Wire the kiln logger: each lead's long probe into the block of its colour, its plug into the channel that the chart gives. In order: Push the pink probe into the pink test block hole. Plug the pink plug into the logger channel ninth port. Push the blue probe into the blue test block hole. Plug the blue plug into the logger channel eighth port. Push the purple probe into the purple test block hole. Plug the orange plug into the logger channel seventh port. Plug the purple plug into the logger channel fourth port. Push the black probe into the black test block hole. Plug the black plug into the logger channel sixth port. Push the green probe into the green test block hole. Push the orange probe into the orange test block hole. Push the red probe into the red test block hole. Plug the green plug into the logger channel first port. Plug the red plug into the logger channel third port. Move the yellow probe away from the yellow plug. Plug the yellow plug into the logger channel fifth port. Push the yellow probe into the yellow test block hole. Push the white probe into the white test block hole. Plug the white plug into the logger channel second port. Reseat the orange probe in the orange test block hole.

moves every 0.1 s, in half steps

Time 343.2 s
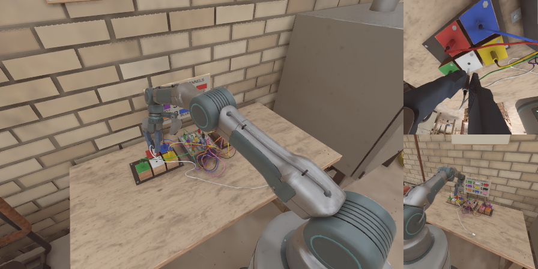C540 R438660416492592462595496470011e503574370

R501502497
R499506498499500498500
R499512498
R501518497
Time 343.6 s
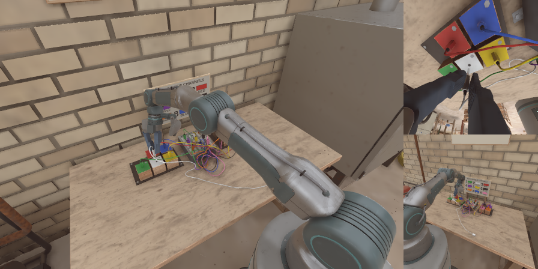C540 R438662416493592462595494470011e502577370

R503518497
R503516497
R503514497
R503514497
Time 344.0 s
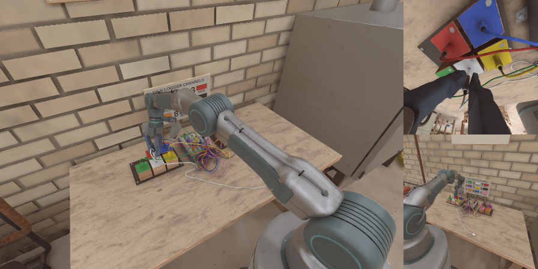C540 R438666415493592462595494470011e502579371

R503514497
R504512499501500502510
R504508499501500502506
hold
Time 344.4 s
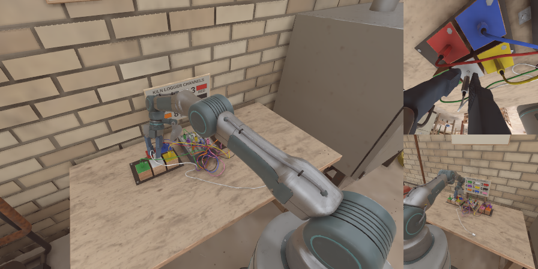C540 R438669415493592462595495470020e502580371

R503498497500500500500
R503496497502500499500
R503492495515500495500
R502486493529498491500
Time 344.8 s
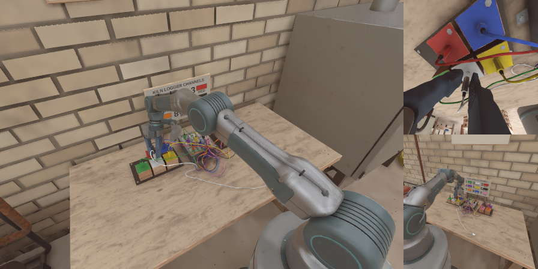C540 R438669415495595468595495469017e502577370

R501482491538498488500
R502484493538498488500
R500484494536498489500
R501486496531498491500
